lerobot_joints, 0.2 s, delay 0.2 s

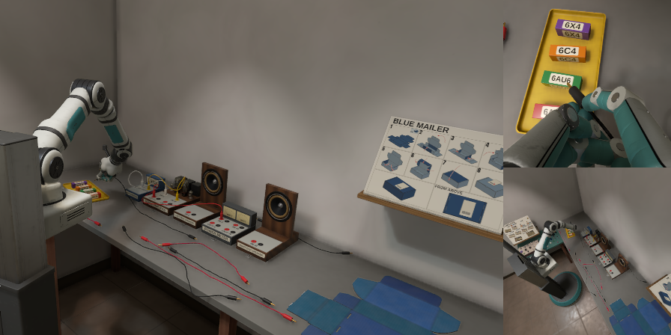R joints -12 53 87 71 39 29, 699 294 108, 22 65 -72, 34 -75 -57, 22, tips 0 24 110, 6 -4 142, -16 -18 81, -7 6 143, -16 -5 147. Torso joints 704. Base. Camera -771 -934 787, 91 29 -30, 33 -94 9
{"j1.pos": -12.4, "j2.pos": 52.6, "j3.pos": 86.8, "j4.pos": 71.3, "j5.pos": 38.8, "j6.pos": 29.3, "grip.pos": 14, "thumb_x.pos": 0.0, "thumb_y.pos": 23.6, "thumb_z.pos": 109.7, "index_x.pos": 6.3, "index_y.pos": -3.7, "index_z.pos": 142.1, "middle_x.pos": -15.7, "middle_y.pos": -18.5, "middle_z.pos": 81.2, "ring_x.pos": -7.3, "ring_y.pos": 6.2, "ring_z.pos": 142.7, "little_x.pos": -15.8, "little_y.pos": -5.4, "little_z.pos": 146.8, "t1.pos": 703.9, "forward.pos": 0.0, "left.pos": 0.0, "turn_left.pos": 0.0}

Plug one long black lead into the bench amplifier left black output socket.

{"j1.pos": -6.9, "j2.pos": 46.4, "j3.pos": 92.7, "j4.pos": 65.5, "j5.pos": 36.0, "j6.pos": 13.0, "grip.pos": 12, "thumb_x.pos": 0.0, "thumb_y.pos": 28.3, "thumb_z.pos": 99.9, "index_x.pos": -2.8, "index_y.pos": 2.0, "index_z.pos": 135.3, "middle_x.pos": -12.2, "middle_y.pos": -16.5, "middle_z.pos": 92.8, "ring_x.pos": 1.7, "ring_y.pos": -1.2, "ring_z.pos": 135.8, "little_x.pos": -15.4, "little_y.pos": -5.0, "little_z.pos": 146.6, "t1.pos": 703.9, "forward.pos": 0.0, "left.pos": 0.0, "turn_left.pos": 0.0}
